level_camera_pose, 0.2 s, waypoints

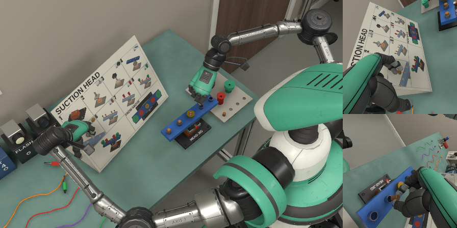R 101 1102 801, -12 99 6, -44 0 -90, 1, tips 15 36 124, 16 57 125, 7 45 62, -10 42 56, -22 42 51. L -280 1047 588, 0 100 0, -29 0 -96, 65, tips 15 -7 125, 24 -87 126, 7 -87 125, -10 -41 66, -21 -39 59. Base. Camera 2099, 0 83 56, 100 1 0
R525776450488599506456500410001t500500500i500500500m500500500r500500500l500500500 L430762397500600500471500404065t500500500i500500500m500500500r500500500l500500500 B500500500

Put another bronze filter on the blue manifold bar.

R525776450486599506456499410000t501511497i502489497l501499501 L430762397500600501471500404065
